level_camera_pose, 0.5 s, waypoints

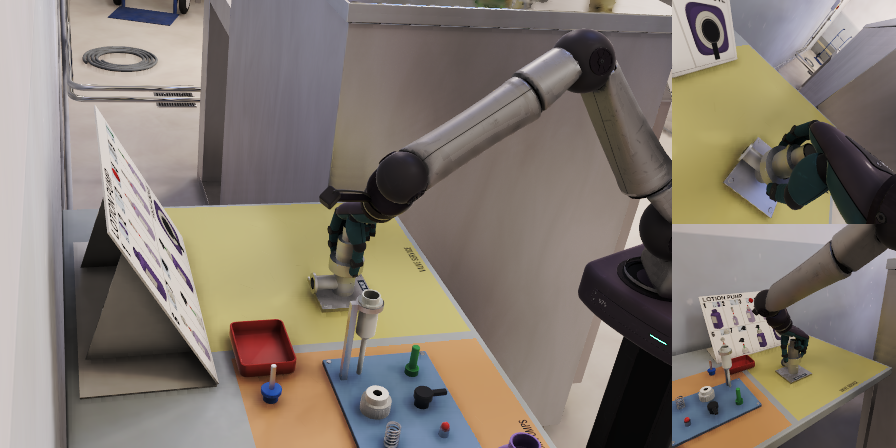R 104 747 1246, 0 100 0, -38 1 93, 51, tips 16 14 124, 23 79 125, 5 79 125, -9 40 59, -21 40 53. Base. Camera 821, 6 48 88, 99 -11 0
R526687561500600500462501593051t500500500i500500500m500500500r500500500l500500500 B500500500

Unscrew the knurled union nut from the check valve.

R526687561500600500400500499036t500527494i500489498m501486497r499502497l500502498
